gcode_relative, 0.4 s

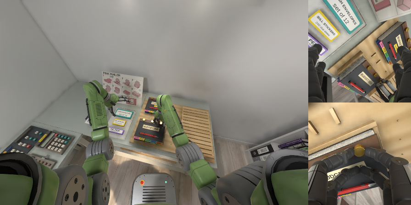R 481 -49 119, -9 6 -99, -58 -81 0, 15, tips 18 -15 147, 18 16 146, -18 7 143, -18 -6 143. L 570 241 235, 24 -28 -93, 59 -72 37, 126, tips 18 74 147, 18 -74 147, -18 -74 147, -18 74 147. Base. Camera 110 0 840, 63 -1 -77, -1 -100 0

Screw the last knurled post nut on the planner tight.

T1 G91 G1 X13.4 Y6.4 Z0.1 A-0.1 B0.1 C-50.5 S0.0
